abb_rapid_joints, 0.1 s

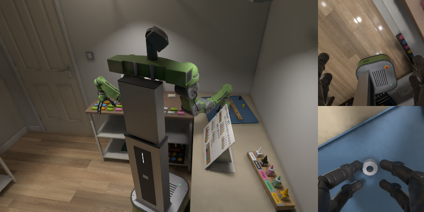R joints 15 18 37 44 137 123 27, 580 -334 50, 0 0 -100, -8 100 0, 27, tips 18 -22 146, 18 21 146, -18 21 147, -18 -21 147. L joints 91 -37 90 63 69 -158 141, 77 544 161, 0 0 -100, 96 -30 0, 126, tips 18 74 147, 18 -74 147, -18 -74 147, -18 74 147. Torso joints 708. Base. Camera -891 -603 1061, 71 45 -54, 50 -86 -5
T_ROB_R: MoveAbsJ [15.3,18.2,36.8,44.3,136.9,123.5,27.3], vmax, fine, tool0;
T_ROB_R: g_MoveTo 27.1;
T_ROB_R: Set_thumb [18.0,-21.8,146.5];
T_ROB_R: Set_index [18.4,21.3,146.5];
T_ROB_R: Set_middle [-18.4,21.2,146.8];
T_ROB_R: Set_ring [-18.4,-21.3,146.6];
T_ROB_L: MoveAbsJ [90.8,-36.6,90.2,63.0,69.1,-158.1,140.9], vmax, fine, tool0;
T_ROB_L: g_MoveTo 126.1;
T_ROB_L: Set_thumb [18.4,74.0,146.6];
T_ROB_L: Set_index [18.4,-74.1,146.5];
T_ROB_L: Set_middle [-18.4,-74.1,146.5];
T_ROB_L: Set_ring [-18.4,74.1,146.5];
Set_torso [707.9];
Set_base [0.0,0.0,0.0];

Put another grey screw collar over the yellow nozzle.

T_ROB_R: MoveAbsJ [15.5,19.8,33.1,43.7,139.4,119.2,29.6], vmax, fine, tool0;
T_ROB_R: g_MoveTo 18.9;
T_ROB_R: Set_thumb [18.0,-18.8,146.0];
T_ROB_R: Set_index [18.4,17.8,145.5];
T_ROB_R: Set_middle [-18.4,16.2,145.8];
T_ROB_R: Set_ring [-18.4,-17.8,145.6];
Set_base [0.1,0.0,0.0];
